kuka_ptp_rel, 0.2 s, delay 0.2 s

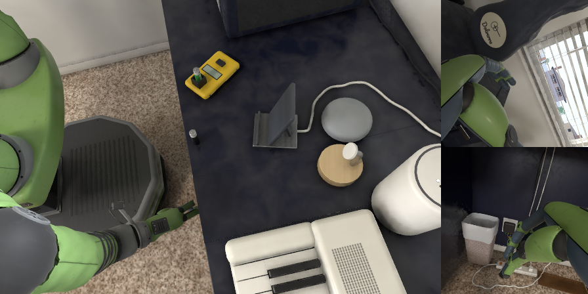R joints 29 52 -18 135 -48 -69 10, 470 -322 590, 32 39 -87, 95 -9 31, 9, tips 14 29 146, 24 52 144, 6 53 144. L joints -16 -5 -6 132 -21 -28 99, 593 126 1196, 53 -85 8, -84 -51 18, 118, tips 15 27 141, 23 -110 144, 6 -110 144. Torso joints 336. Camera 619 -559 1446, -2 42 -91, 97 -20 -11

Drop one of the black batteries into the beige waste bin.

R: PTP_REL {A1 0.00, A2 0.00, A3 -0.07, A4 -0.01, A5 -0.06, A6 -0.04, A7 0.04}
R: GRIP(0.0)
L: PTP_REL {A1 -0.35, A2 -0.94, A3 0.71, A4 -1.89, A5 0.22, A6 2.96, A7 0.36}
SET_torso({t1 -17.6})
